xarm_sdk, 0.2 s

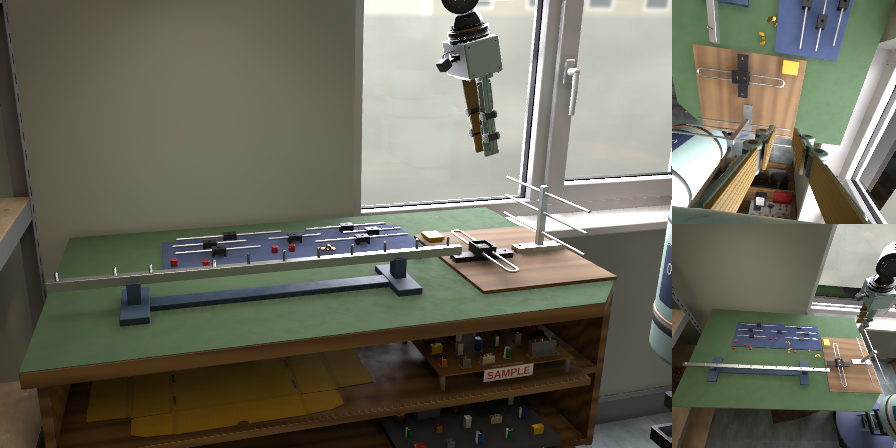R 346 -426 1035, -25 -3 -97, 2 -100 2, 34. Base. Camera 1046 933 1293, -23 -93 -29, -97 24 0
arm.set_servo_cartesian([346.1, -426.1, 1035.3, 178.8, 14.5, 1.0])
arm.set_gripper_position(164)
base.move(0.0, 0.0, 0.0)

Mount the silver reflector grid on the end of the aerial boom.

arm.set_servo_cartesian([319.8, -371.2, 1024.4, 179.9, 18.8, 1.3])
